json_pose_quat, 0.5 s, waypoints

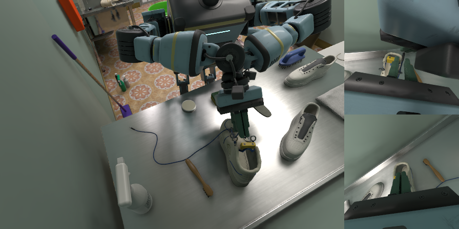R 675 -72 1131, 64 8 -76, -6 -99 -16, 2. L 644 -62 1106, 92 -18 -34, -19 -98 -1, 15. Base. Camera 886 -278 1560, -60 4 -80, 17 98 -8
{"right": {"position": [0.675, -0.072, 1.131], "rotation": [0.064, -0.937, 0.057, -0.339], "gripper": 0.002}, "left": {"position": [0.644, -0.062, 1.106], "rotation": [0.054, 0.814, -0.081, 0.573], "gripper": 0.015}, "base": [0.000, 0.000, 0.000]}

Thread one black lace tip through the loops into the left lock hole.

{"right": {"position": [0.675, -0.071, 1.137], "rotation": [0.072, -0.951, 0.064, -0.293], "gripper": 0.000}, "left": {"position": [0.651, -0.062, 1.117], "rotation": [0.052, 0.831, -0.082, 0.548]}}
